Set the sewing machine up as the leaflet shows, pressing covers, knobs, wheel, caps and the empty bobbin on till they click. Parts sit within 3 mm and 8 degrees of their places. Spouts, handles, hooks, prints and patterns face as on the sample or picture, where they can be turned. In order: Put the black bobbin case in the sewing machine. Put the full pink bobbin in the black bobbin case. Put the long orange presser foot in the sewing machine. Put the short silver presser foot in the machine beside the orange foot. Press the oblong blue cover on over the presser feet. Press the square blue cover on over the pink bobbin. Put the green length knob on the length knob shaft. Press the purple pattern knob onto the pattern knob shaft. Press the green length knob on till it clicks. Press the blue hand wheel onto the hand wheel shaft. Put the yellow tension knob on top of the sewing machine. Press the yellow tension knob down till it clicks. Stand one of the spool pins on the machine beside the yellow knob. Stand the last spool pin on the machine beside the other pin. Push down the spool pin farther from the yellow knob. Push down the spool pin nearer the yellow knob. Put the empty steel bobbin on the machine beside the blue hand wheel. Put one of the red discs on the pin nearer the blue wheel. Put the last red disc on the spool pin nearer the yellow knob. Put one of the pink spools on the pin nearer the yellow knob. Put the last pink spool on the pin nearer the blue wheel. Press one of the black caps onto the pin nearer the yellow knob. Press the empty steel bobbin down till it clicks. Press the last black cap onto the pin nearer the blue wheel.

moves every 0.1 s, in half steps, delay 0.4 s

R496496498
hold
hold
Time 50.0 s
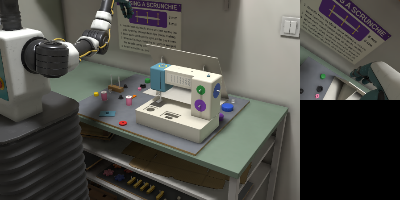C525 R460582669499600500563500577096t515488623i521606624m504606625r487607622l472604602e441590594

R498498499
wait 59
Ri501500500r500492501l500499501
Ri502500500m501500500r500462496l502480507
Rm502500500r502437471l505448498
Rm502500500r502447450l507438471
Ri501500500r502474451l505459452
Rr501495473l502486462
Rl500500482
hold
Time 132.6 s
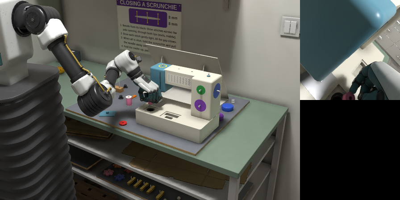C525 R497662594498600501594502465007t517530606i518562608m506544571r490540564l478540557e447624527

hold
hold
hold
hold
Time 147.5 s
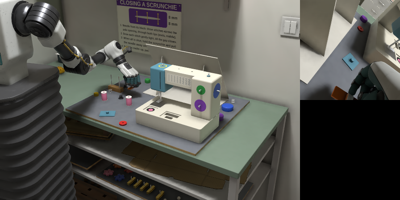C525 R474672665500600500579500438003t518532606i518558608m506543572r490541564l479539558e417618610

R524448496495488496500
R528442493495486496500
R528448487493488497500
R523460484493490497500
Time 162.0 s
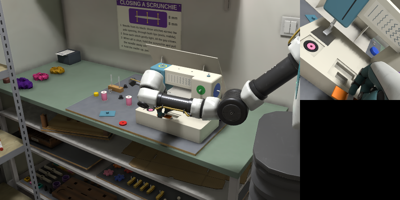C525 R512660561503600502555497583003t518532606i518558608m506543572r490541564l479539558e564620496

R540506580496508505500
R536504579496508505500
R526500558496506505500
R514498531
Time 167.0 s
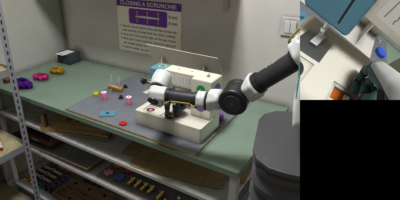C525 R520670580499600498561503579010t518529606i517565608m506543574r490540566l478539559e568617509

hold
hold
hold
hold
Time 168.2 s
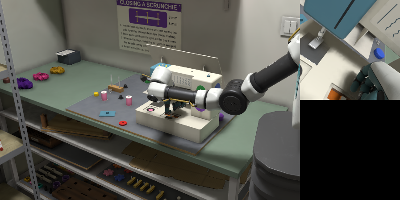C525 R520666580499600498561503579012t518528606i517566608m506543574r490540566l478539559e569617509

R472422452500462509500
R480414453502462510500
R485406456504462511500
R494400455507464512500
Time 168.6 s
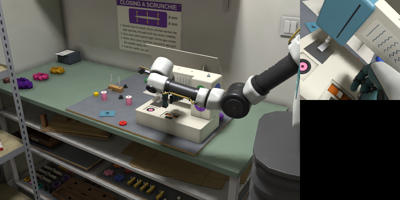C525 R515653573495600496545506589013t518527606i517567608m506543574r490540566l478539559e570620506

R501396456509466513500
R508394460511468514500
R514402465512472512500
R515420472510480511500
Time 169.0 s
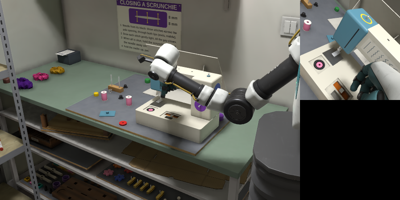C525 R512639566490599496524506597013t518527606i517567608m506543574r490540566l478539559e571622503

R512440479509486509500
R508466488
hold
hold
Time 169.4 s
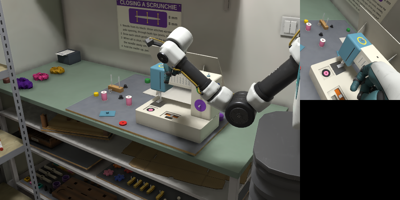C525 R513620559482598501504500600013t518527606i517567608m506543574r490540566l478539559e572624500

hold
hold
hold
B497496496
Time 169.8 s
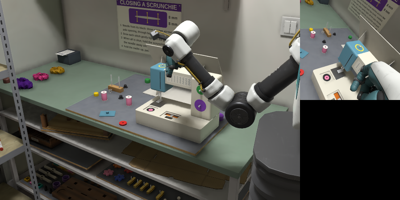C525 R514615557479598503499497600013t518527606i517567608m506543574r490540566l478539559e572624499

B490490489
B482482480
B476476474
B472472471
B473473472
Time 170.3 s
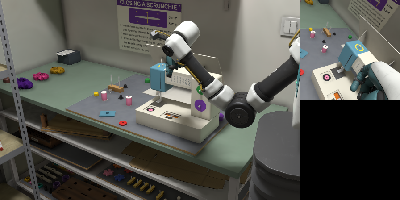C525 R515615558479598503500497600013t518527606i517567608m506543574r490540566l478539559e575624501

B477477476
R490496493 B485484483
B494492491
B500491492
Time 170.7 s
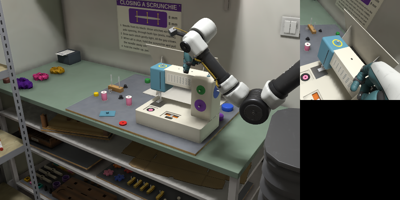C525 R539615570479598504508497600013t518527606i517567608m506543574r490540566l479539559e594624509

B503482486
B504468476
R513502515499500502500 B504459469
B504456468
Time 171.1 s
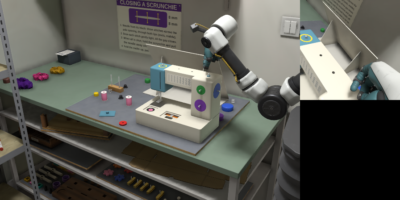C525 R553614576479598505512497599013t518527606i517567608m506543574r490540566l478539559e601624511

B503460471
R498494490 B503472480
B501487490
hold
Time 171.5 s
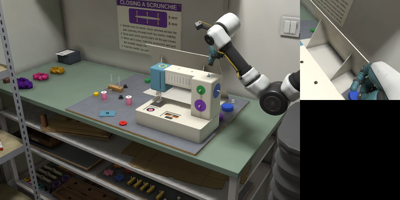C525 R566615593480598507519497598013t518527606i517567608m506543574r490540566l479539559e614624528

hold
hold
hold
hold
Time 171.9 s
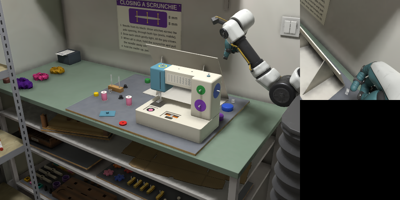C525 R579615607479598507524498597013t518527606i517567608m506543574r490540566l478539559e619624534

hold
hold
hold
hold
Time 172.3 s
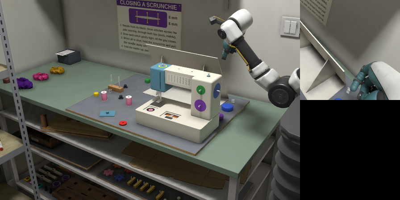C525 R577614603480598508523497597013t518527606i517567608m506543574r490540566l478539559e619624534

hold
hold
hold
hold
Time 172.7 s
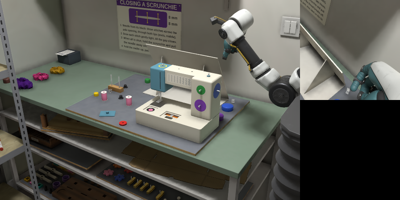C525 R577615605480598508523497597013t518527606i517567608m506543574r490540566l479539559e619624534

hold
hold
hold
hold
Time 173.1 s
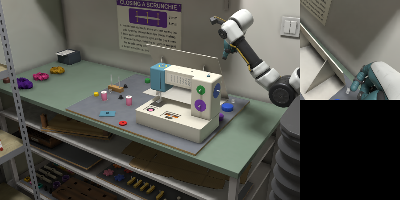C525 R577615605480598508523497597013t518527606i517567608m506543574r490540566l478539559e620624534

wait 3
R501498498
R506508511502496496500
R513524528502492492500
R523544550501486487500
R531558565501482487500
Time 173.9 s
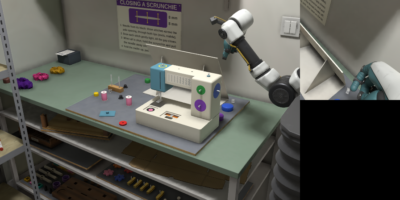C525 R577615605480598508523497597013t518527606i517567608m506543574r490540566l479539559e620624534

R538568575501480487500
R540572574501480489500
R543576573500480491500
R544578571498482495500
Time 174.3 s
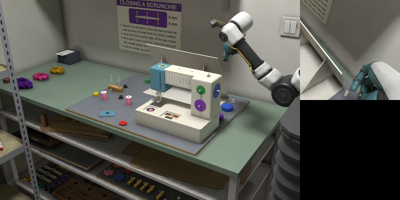C525 R579619609484598507519496598013t518527606i517567608m506543574r490540566l479539559e624625537

R547580569497484501500
R547584564496488505500
R548590558496492509500
R546594548497496512500
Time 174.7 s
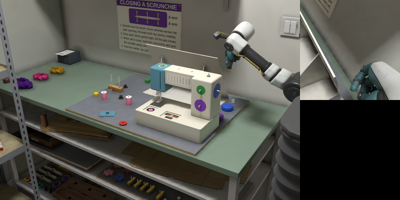C525 R587633624491599505505495600013t518527606i517567608m506543574r490540566l479539559e639625545

R540598532498502514500
R531596519498506514500
R517580501499508511500
R508560493501506507500
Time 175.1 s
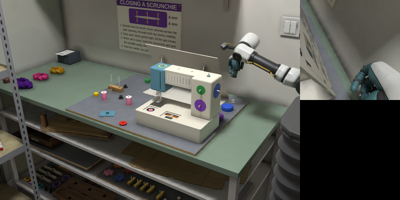C525 R596650637489599501497498600013t518527606i517567608m506543574r490540566l479539559e652623551

R501532489
hold
hold
hold
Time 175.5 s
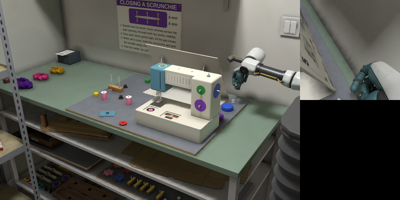C525 R602668642481598500499500600013t518527606i517567608m506543574r490540566l479539559e658624550

hold
hold
hold
hold
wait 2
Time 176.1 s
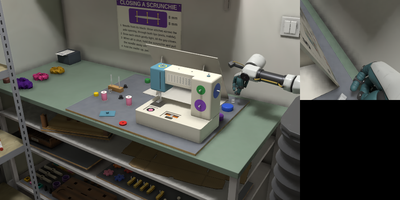C525 R602673641479598500501500600013t518527606i517567608m506543574r490540566l479539559e658626548

hold
hold
hold
hold
hold
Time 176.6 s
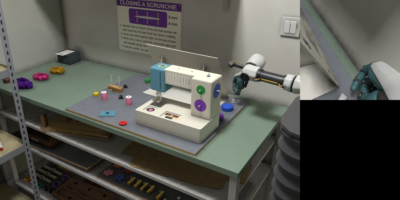C525 R602673641479598500501500600013t518527606i517567608m506543574r490540566l479539559e658626548

hold
hold
hold
hold
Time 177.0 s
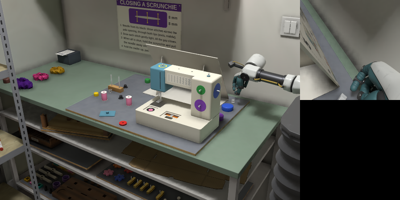C525 R602673641479598500501500600013t518527606i517567608m506543574r490540566l479539559e658626548

hold
hold
hold
hold
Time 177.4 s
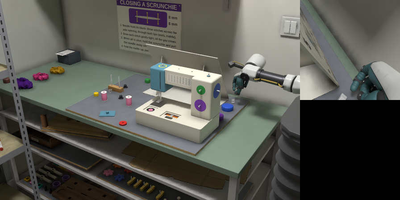C525 R602673641479598500501500600013t518527606i517567608m506543574r490540566l479539559e658626548

hold
hold
hold
hold
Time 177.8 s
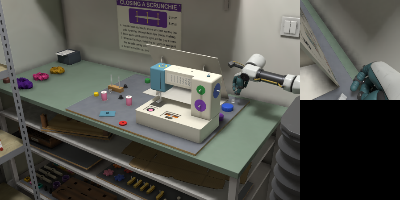C525 R602673641479598500501500600013t518527606i517567608m506543574r490540566l479539559e658626548

hold
R498510504500502500500
R498524510499504502500
R498538514499506502500
R497542516500508500500
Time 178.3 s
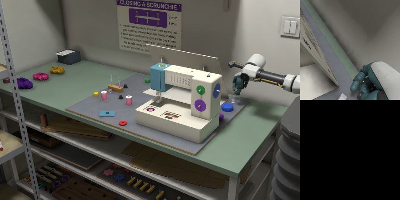C525 R602673641479598500501500600013t518527606i517567608m506543574r490540566l479539559e658626548

R499540511
R498530504
R501524498
R501520498
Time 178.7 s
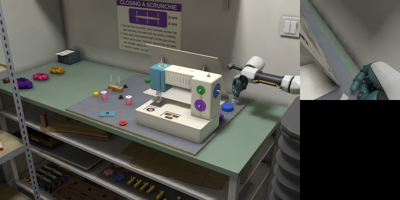C525 R602677643479598500503500600013t518527606i517567608m506543574r490540566l479539559e655625549

R501512498
hold
hold
Rt500505500i500495500
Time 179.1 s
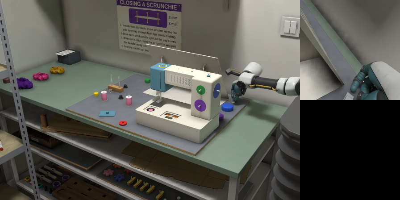C525 R601684644479598501505500600013t518527606i517567608m506543574r490540566l479539559e650625549

hold
Ri501495500
Rt500502500i501495500
Ri501495500
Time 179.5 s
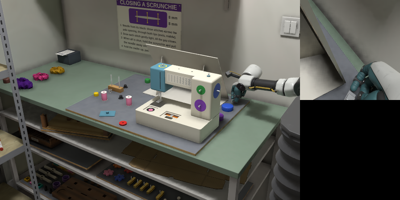C525 R601686645479598501505500600013t518527606i517567608m506543574r490540566l479539559e649625549

Rt500502500i500495500
Rt500503500i500495500
Rt500504500i500497500
Rt500500499i500499499m500500499
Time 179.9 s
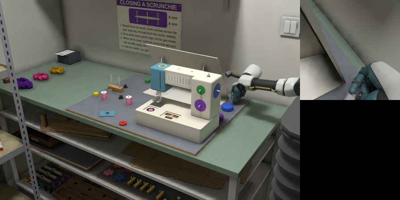C525 R601686645479598501505500600005t518532607i518560608m506543574r490540566l479539559e649625549

Rt500499499m500500498r500501499l500500499
Rr500501498
Rt500501499i500498499l501500498
Rm500500499
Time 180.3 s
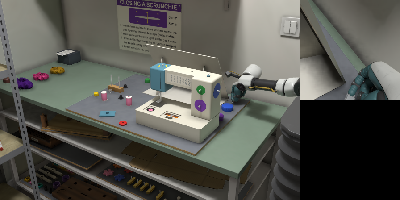C525 R601686645479598501505500600002t517534607i518557609m506543574r490540566l479539559e649625549

R500486496
R500474496
R502464496
R503462495
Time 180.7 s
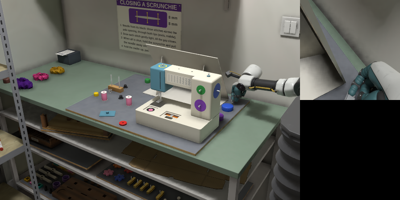C525 R602686645479598501505500600002t517533606i518557608m506543572r490541564l479539558e649625549

R503458488
R502452481
R501452478
R500460480
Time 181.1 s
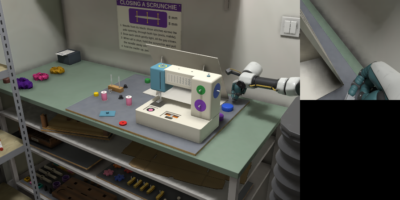C525 R601682644479598501505500600002t517533606i518557608m506543572r491541564l479539557e650625549

R501474487
hold
hold
hold
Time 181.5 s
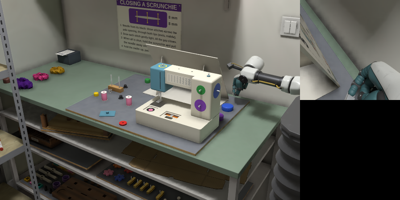C525 R602674641479598501505500600002t517533606i518557608m506543572r491541564l479539557e655626548

hold
R500496496
hold
hold
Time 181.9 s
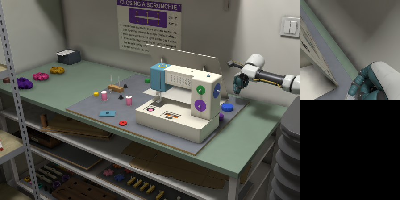C525 R602672641479598501505500600002t517533606i518557608m506543572r491541564l479539557e657626548

hold
hold
hold
hold
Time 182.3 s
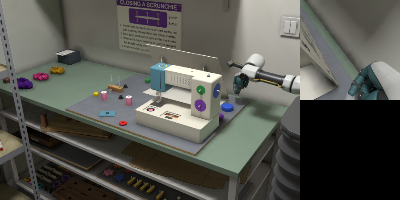C525 R602672640479598501505500600002t517533606i518557608m506543572r491541564l479539557e657626548

R517490492502508501500
R535482486504518502500
R560474475507528503500
R576468465509534504500
R588466453511540505500
R592464446513542506500
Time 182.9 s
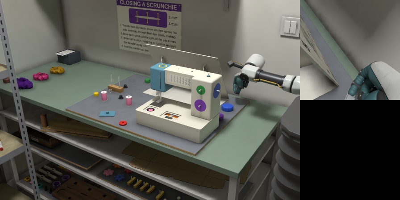C525 R602672640479598501506500600002t517533606i518557608m506543572r491541564l479539557e658626548

R592466439515542505500
R591470437515542505500
R592474435514540504500
R590478436513538506500
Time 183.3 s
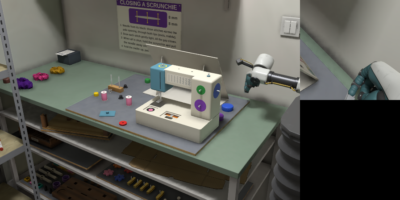C525 R616667635478597511527495596002t517533606i518557608m506543572r491541564l479539557e673627544

R576484447510532502500
R557490463506524501500
R531494481503514499500
hold
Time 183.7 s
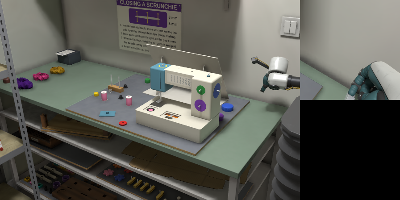C525 R633662624479594527552488584002t517533606i518557608m506543572r491541564l479539557e693622539

hold
hold
R498498499
hold
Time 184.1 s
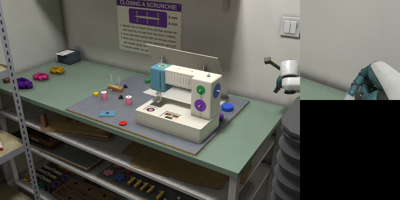C525 R646660616483592535566484574002t517533606i518557608m506543572r491541564l479539557e705614538

hold
hold
hold
B499504498
